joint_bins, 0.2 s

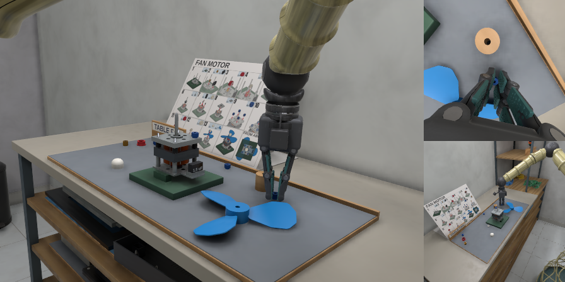R joints 134 46 26 102 -63 -59 13, 737 -388 43, 0 0 -100, 32 -95 0, 10. Torso joints 518. Camera 52 -647 326, 83 50 -26, 52 -85 3

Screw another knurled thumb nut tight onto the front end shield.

133 124 133 132 132 122 132 19 128
